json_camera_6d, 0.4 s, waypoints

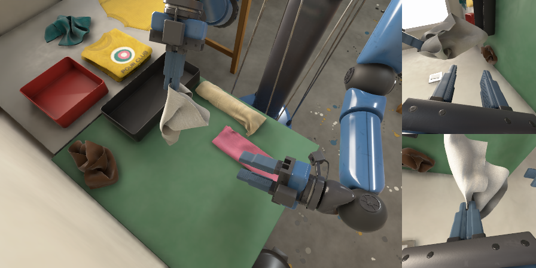R -59 -102 467, -19 89 41, 97 24 -8, 3. L 96 71 506, -87 -30 39, 1 79 62, 43. Base. Camera 1503, 1 -47 -88
{"right": {"position": [-0.059, -0.102, 0.467], "rotation": [0.169, -0.387, 0.907, 0.967, 0.243, -0.077], "gripper": 0.003}, "left": {"position": [0.096, 0.071, 0.506], "rotation": [0.495, -0.538, 0.682, 0.008, 0.788, 0.616], "gripper": 0.043}, "base": [0.000, 0.000, 0.000]}

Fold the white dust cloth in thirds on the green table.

{"right": {"position": [-0.062, -0.104, 0.470], "rotation": [0.348, -0.323, 0.880, 0.921, 0.296, -0.255], "gripper": 0.004}, "left": {"position": [0.092, 0.065, 0.497], "rotation": [0.476, -0.690, 0.545, 0.067, 0.647, 0.760], "gripper": 0.043}, "base": [0.000, 0.000, 0.000]}
